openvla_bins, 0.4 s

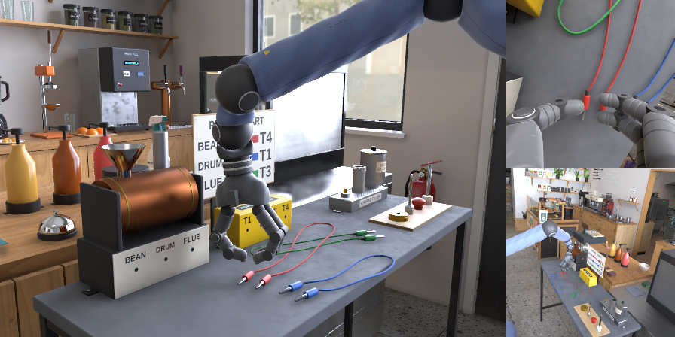R -3 185 936, 14 98 12, 92 -9 -38, 20, tips 0 -22 158, 15 20 160, -15 20 160. Base. Camera 397, 1 -98 -19

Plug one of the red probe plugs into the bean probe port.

127 145 131 128 128 128 33 128 128 128 128 128 128 128 128 128 128 128 128
